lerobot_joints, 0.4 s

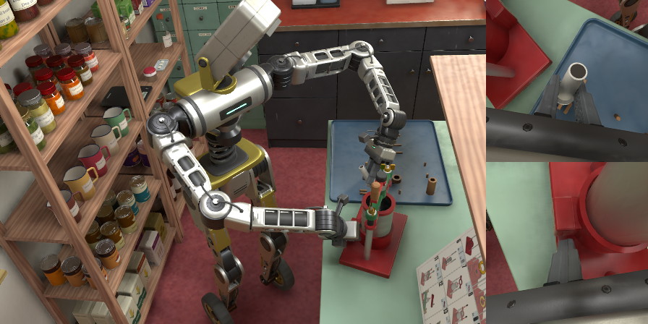R joints 71 8 -86 59 -78 58 -86, 507 86 918, -7 57 -82, 81 51 29, 0. L joints 73 76 -90 104 -68 60 -103, 398 282 954, 4 -52 -85, -86 41 -30, 21. Torso joints 482. Base. Camera 1108 -613 2031, -65 39 -65, 60 79 -11
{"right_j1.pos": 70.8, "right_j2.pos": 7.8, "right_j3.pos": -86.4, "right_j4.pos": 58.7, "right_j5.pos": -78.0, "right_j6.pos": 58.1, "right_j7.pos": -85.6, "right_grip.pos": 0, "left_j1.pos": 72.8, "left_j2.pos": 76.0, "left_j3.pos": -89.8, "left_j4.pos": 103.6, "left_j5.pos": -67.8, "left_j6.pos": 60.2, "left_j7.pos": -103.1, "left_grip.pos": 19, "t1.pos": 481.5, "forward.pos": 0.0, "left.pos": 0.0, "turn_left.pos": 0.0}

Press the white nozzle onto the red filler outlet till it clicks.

{"right_j1.pos": 70.1, "right_j2.pos": 7.2, "right_j3.pos": -87.0, "right_j4.pos": 57.4, "right_j5.pos": -78.3, "right_j6.pos": 58.1, "right_j7.pos": -86.0, "right_grip.pos": 0, "left_j1.pos": 77.1, "left_j2.pos": 63.7, "left_j3.pos": -96.8, "left_j4.pos": 124.3, "left_j5.pos": -116.5, "left_j6.pos": 58.5, "left_j7.pos": -65.6, "left_grip.pos": 10, "t1.pos": 480.7, "forward.pos": 0.0, "left.pos": 0.0, "turn_left.pos": 0.0}
